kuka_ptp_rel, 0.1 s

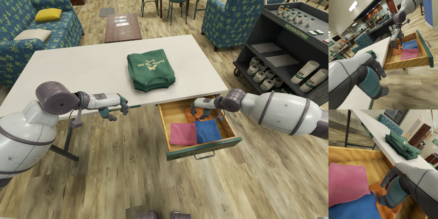R joints 75 61 -81 109 61 -35 4, 620 -206 753, 1 2 -100, 66 75 2, 28, tips 21 34 153, 30 82 155, 6 82 155. L joints 26 50 -9 133 62 -71 -8, 522 213 908, 6 -7 -100, -66 74 -9, 30, tips 21 -33 153, 30 -83 154, 5 -84 154. Torso joints 474. Base. Head 0 55. Camera 191 0 1425, 57 0 -82, 0 -100 0

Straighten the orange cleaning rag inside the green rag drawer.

R: PTP_REL {A1 -1.31, A2 0.31, A3 1.46, A4 0.80, A5 -4.27, A6 -0.88, A7 5.57}
R: GRIP(28.3)
L: GRIP(30.3)
